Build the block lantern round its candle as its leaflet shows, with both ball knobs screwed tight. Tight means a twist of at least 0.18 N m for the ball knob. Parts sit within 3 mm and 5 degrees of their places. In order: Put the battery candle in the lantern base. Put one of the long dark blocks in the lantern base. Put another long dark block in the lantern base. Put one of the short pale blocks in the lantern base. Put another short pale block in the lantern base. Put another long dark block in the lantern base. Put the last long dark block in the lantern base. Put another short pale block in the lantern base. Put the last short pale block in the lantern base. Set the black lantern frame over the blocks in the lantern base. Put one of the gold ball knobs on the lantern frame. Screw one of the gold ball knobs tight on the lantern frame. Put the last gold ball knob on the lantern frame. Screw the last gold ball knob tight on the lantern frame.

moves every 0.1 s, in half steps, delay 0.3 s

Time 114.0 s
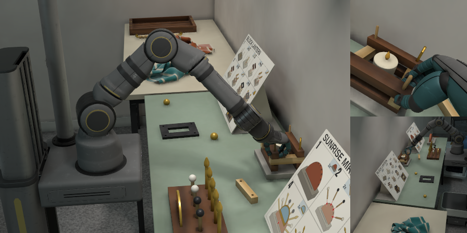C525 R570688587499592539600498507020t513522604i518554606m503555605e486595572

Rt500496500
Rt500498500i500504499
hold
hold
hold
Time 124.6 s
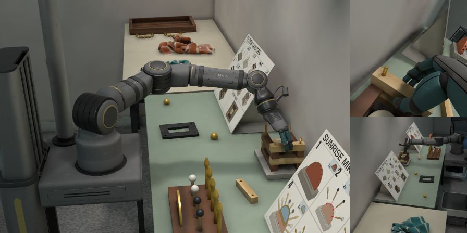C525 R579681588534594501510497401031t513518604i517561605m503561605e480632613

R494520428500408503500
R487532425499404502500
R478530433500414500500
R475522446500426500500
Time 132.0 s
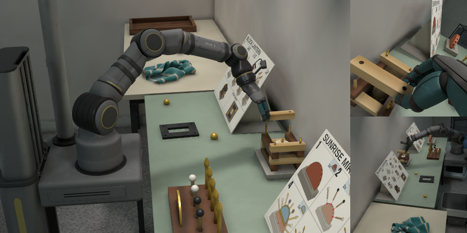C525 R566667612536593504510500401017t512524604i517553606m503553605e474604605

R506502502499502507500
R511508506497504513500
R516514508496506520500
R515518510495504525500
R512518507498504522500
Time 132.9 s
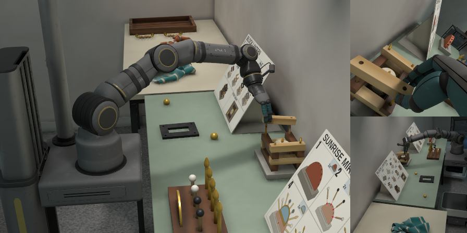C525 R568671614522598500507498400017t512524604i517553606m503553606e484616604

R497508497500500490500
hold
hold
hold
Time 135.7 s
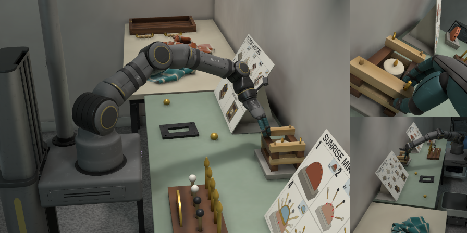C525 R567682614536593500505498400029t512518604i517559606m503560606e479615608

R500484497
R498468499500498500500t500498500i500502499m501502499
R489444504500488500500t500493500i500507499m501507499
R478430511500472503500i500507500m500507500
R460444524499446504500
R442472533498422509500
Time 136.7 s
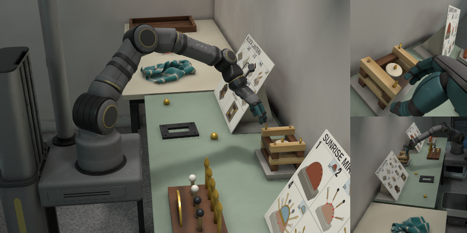C525 R560671619531594511539498408045t512511604i518568606m503568605e469601606

R425504547491398508500
R427506549489400507500
R427506549489400504500
R428504550489400504500
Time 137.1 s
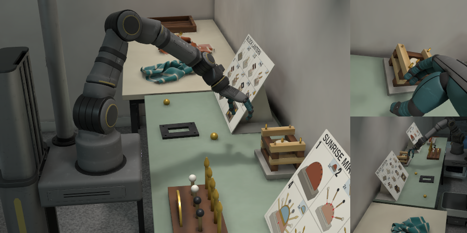C525 R548672627518596521580498441045t512511604i518568606m503568605e458588598

R429504548489400501500
R431504547490402500500
R431504547490404497500
R429504548491404495500
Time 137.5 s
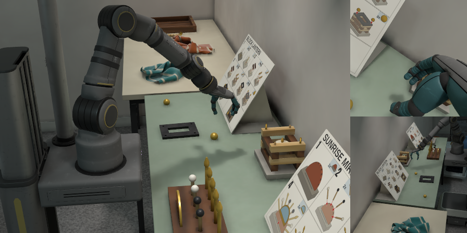C525 R533674637500598519600499505045t512511604i518568606m503568605e455581589

R428504550491402495500e564512431
R427504551494402495500e577524431
R426500553495400493500
R426500553498400493500
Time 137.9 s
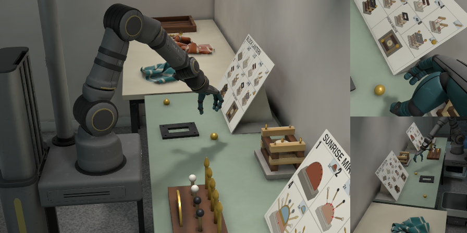C525 R520675645494599509581499559045t512511604i518568606m503568605e461580578

R427516551498400493500
R429540548499402492500
R443574538499422494500
R460598527501446496500
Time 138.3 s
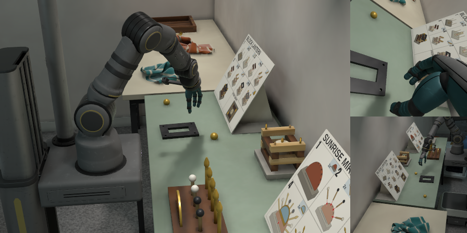C525 R508676652496600502540500591045t512511604i518568606m503568605e474584568

R479594513501472498500
R492572504
R498540499
hold
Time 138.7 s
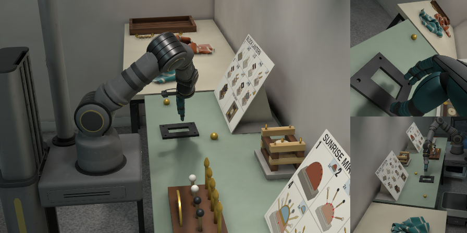C525 R498689660500600500490500599045t512511604i518568606m503568605e489598568

hold
hold
R500510500
R499520502499500502500
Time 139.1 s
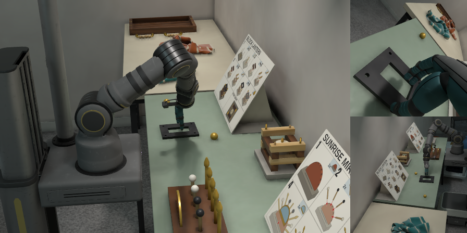C525 R497696660500600501487499599045t512511604i518568606m503568605e493604571

R497536503
R499546502
R499546502
R498536499
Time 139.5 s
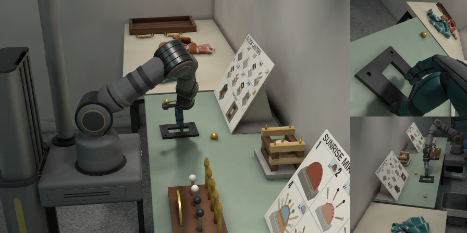C525 R497698660500600500487500599045t512511604i518568606m503568605e493605572

R501520498
R500508497
hold
Rt501503500i500497500m500497500
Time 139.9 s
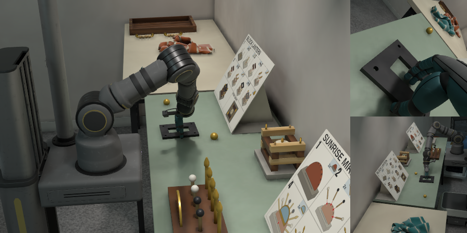C525 R496706661500600500487500599045t512511604i518568606m503568605e495609575

Rt501509500i500492500m500492500
Rt500512500i500488500m500488500
Rt500512500i500488500m500489500
Rt500504499i500496499m500499499
Rt501511497i500495498m501498498
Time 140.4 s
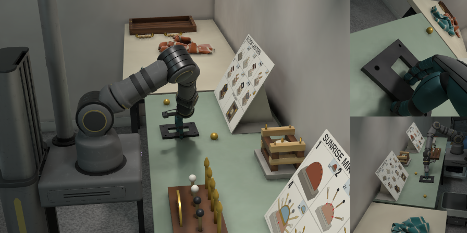C525 R496706661500600501487499599041t513513604i518566606m503565605e495609575

R503504497t502518495i499491497m501495498
Rt502519495i499489497m500494498
R501502498t502519495i499488497m500492498
R501494498
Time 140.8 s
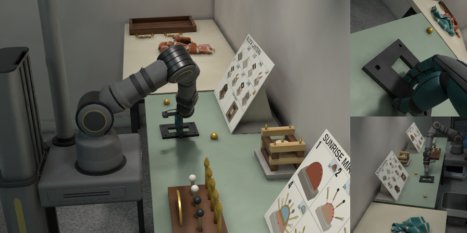C525 R496706661500600500487500599029t513519604i518560605m503560605e495609575

R501482498i500488497
R501462498t501519495
R501446498
R501448498
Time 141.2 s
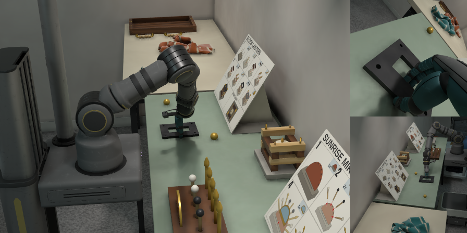C525 R496706661500600500487500599028t513519604i517560605m503560605e495609575

R501458498
R500476497
hold
hold
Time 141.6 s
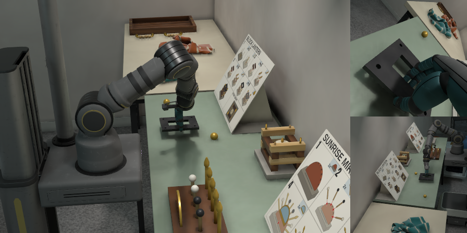C525 R497698661500600500487500599028t513519604i518559605m503560605e493605573

hold
R501484498
R501466498
R501430498
R505400497500502500500
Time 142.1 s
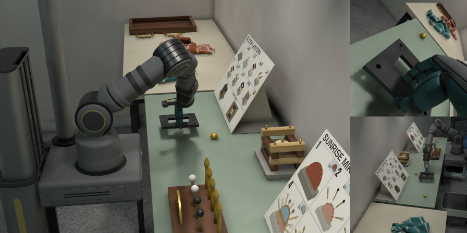C525 R496696661500600500487500599028t513519604i518559605m503560605e493604572

R519372487500510500500
R537364471500520500500
R566380445500538500500
R591410424500552500500
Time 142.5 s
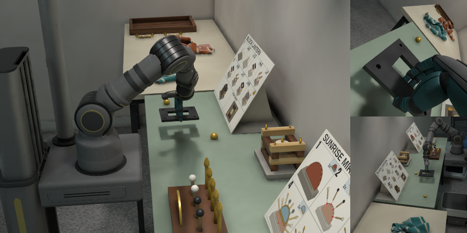C525 R497686661500600500487500599028t513519604i518559605m503560605e490600568

R613448406500564500500
R624476400500570500500
R627496395500574500500
R629504396500574497500
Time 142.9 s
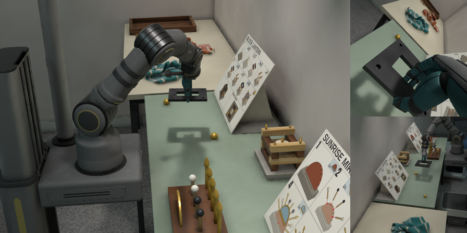C525 R504667655500600500502500600028t513519604i518559605m503560605e481589559

R629508393500574497500
R630510395500574497500
R629512393500574497500
R630514395500574497500
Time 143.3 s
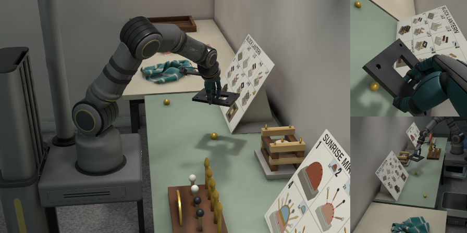C525 R525663638500600500542500591028t513519604i518559605m503560605e473584556

R629514396498574496500e527516533
R628516398497574497500
R620516404497568497500
R605516413497560497500
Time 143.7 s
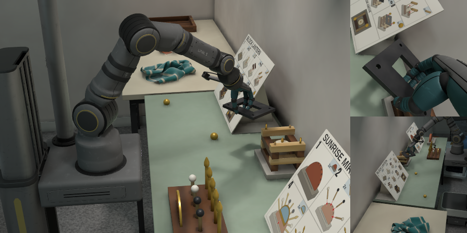C525 R547665620500600500577500564028t513519604i518559605m503560605e473584560

R579512435498546496500
R554508456498532496500
R529506477
hold
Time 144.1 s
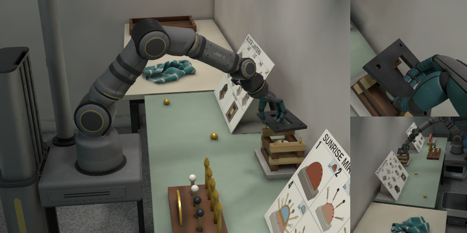C525 R570668602500600499597500523028t513519604i518559605m503560605e480589565

R503500497500502500500
hold
hold
R492502504
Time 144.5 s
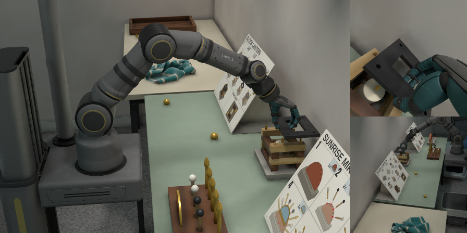C525 R577669596501600498600499509028t513519604i518559605m503560605e483592567

R481506510
R469510519
R463512524500500497500
R463512524
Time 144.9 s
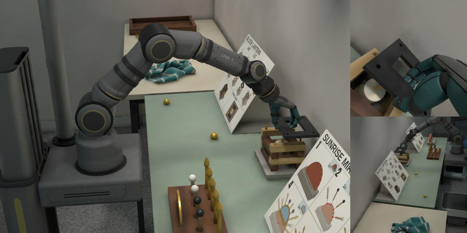C525 R577669596501600498600499508028t513519604i518559605m503560605e483592567

R469508519
R481506510
R492502504
hold
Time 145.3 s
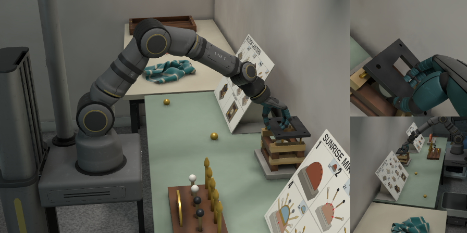C525 R571672600502600498600498508028t513519604i518559605m503560605e480589570

hold
R500504497500500503500m500491497
R500510497
R500516497
R500516500
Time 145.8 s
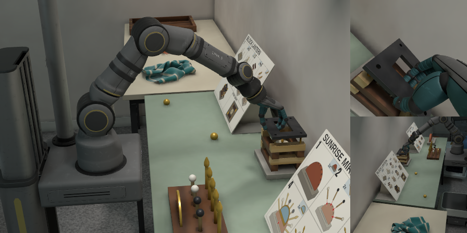C525 R569672601502600498600498508028t513519604i518559605m503560605e478588571

R500512500
hold
hold
hold
